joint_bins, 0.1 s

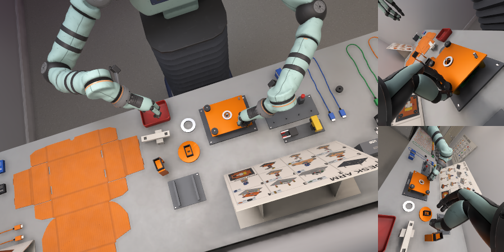R joints 36 56 -14 121 109 -100 24, 426 -200 242, -1 -1 -100, 53 85 -1, 30, tips 13 18 105, 18 61 105, 4 60 105. L joints 55 41 -56 78 116 -73 -41, 495 106 66, 0 -1 -100, 7 100 -1, 16, tips 15 -23 104, 17 -54 106, 3 -49 105. Torso joints 281. Base. Camera 854 -46 1124, -36 -5 -93, 26 95 -15

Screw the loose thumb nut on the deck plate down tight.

128 128 128 128 128 128 128 96 128 128 128 128 128 128 128 128 128 132 123 128 118 138 113 114 4 128 128 128 128 129 128 128 128 128 128 128 128 128
